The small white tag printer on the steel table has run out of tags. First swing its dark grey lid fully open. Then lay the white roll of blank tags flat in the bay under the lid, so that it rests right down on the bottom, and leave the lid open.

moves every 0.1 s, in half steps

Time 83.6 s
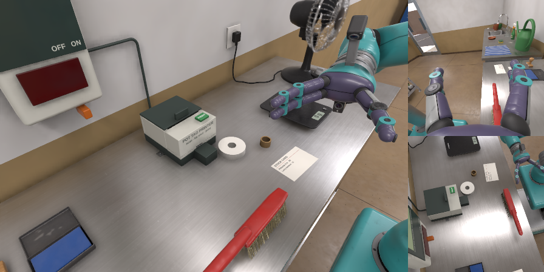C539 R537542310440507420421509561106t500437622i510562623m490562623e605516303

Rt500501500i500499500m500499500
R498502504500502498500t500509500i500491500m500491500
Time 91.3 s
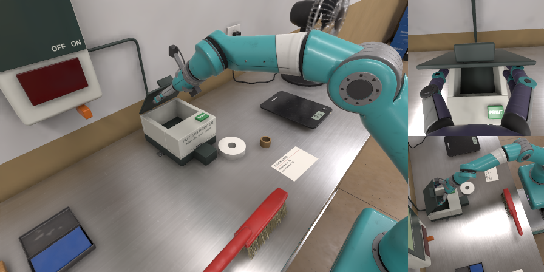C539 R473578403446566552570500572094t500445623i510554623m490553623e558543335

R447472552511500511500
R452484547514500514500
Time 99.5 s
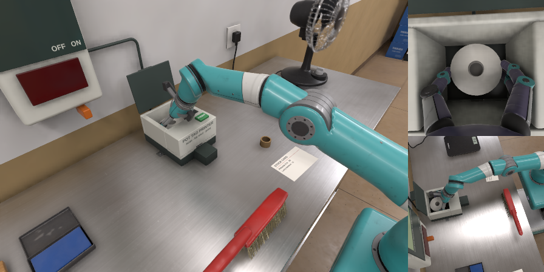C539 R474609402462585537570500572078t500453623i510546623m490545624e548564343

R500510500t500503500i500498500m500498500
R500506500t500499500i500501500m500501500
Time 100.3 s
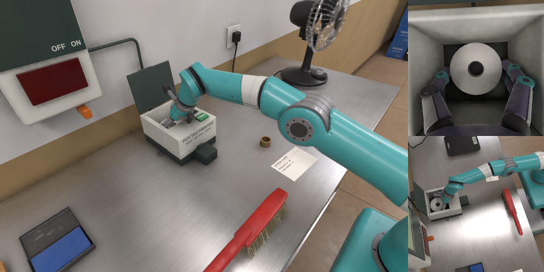C539 R474611402463585536569500572083t500450623i510547624m490547624e548565343

R500478500502500502500t500499500i500504500
R500456500505500507500
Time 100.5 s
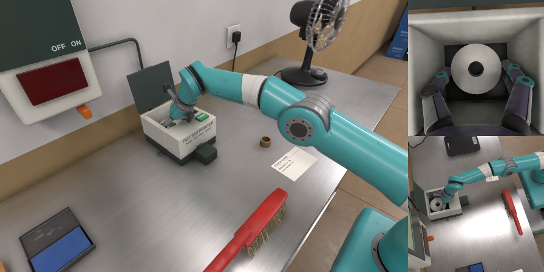C539 R473609402462585536569500572083t500451623i510548624m490548624e548564343

R504438497507500507500t500494499i500508499m500507499
R509422493507500507500t500488499i500514498m500514499
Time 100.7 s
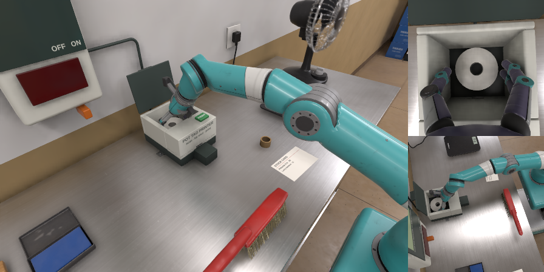C539 R474603402460583538569500572086t500449623i510550624m490549624e550559342

R516414488509502507500i500515498m500516498
R527410475507500507500t500489498i500511498m500516496
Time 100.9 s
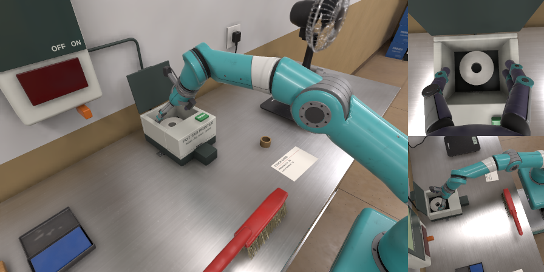C539 R475594401458581541570500572096t500445624i510558624m490554626e553553340

R539414462507500507500t500491497i500504499m500515495
R541430461505500505500t500499499i500497500m500501499
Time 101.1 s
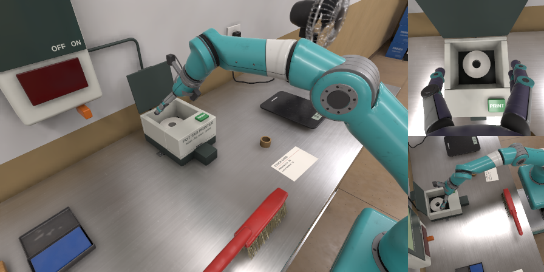C539 R479585397455578543570500572106t500438622i510563622m490565622e558543335

R537444464503500504500t500502501i500496501m500495501
R525462475t500502501m500493502
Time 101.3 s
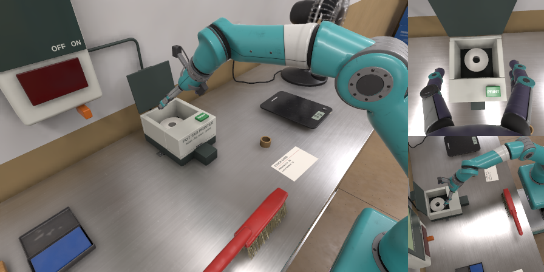C539 R483578393454577545570500572106t500439622i510560623m490562623e565534330

R516476486
R507490495t500501500i500499500m500498500
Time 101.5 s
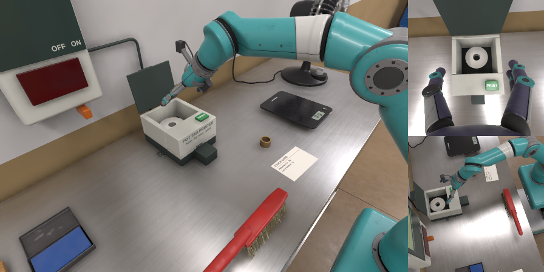C539 R484576392454577545570500572106t500440622i510560623m490560623e565534330

R502496498
R500500500500500500500
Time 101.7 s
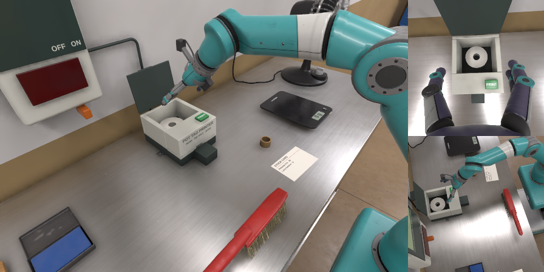C539 R485576391454577544570500572104t500440622i510559623m490559623e565533329

R500500500
hold
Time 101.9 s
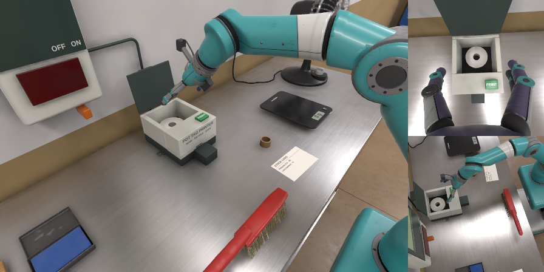C539 R485576391454577545569500572104t500440622i510559623m490559623e565533329

hold
hold
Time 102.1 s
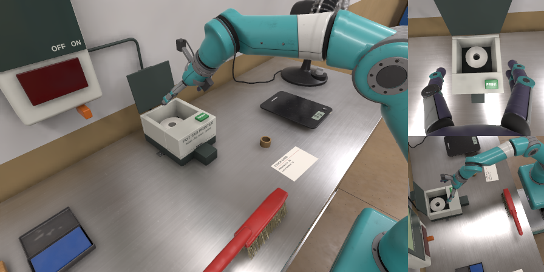C539 R485576391454577545570500572104t500440622i510559623m490559623e566533329

hold
hold
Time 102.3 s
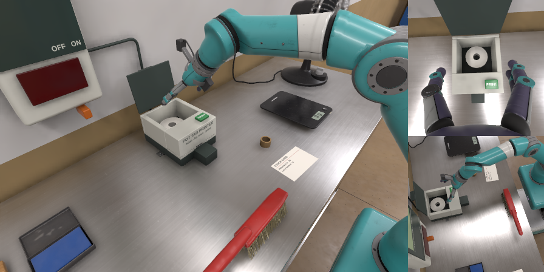C539 R485576391454577545569500572104t500440622i510559623m490559623e565533329

done
